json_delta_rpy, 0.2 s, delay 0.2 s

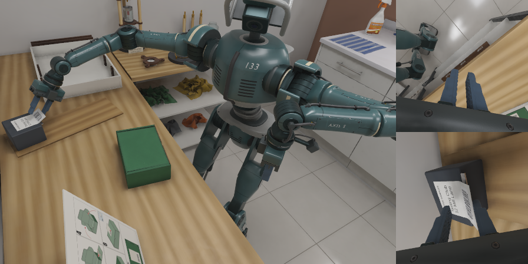R 600 -583 930, 64 -5 -77, -76 7 -64, 36. L 338 286 1030, 0 -1 -100, 97 26 0, 14. Base. Camera 902 449 1614, -62 -46 -64, -64 76 7

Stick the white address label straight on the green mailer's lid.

{"right": {"position": {"x": -1.8, "y": -0.4, "z": -1.0}, "grip": 0.00}}
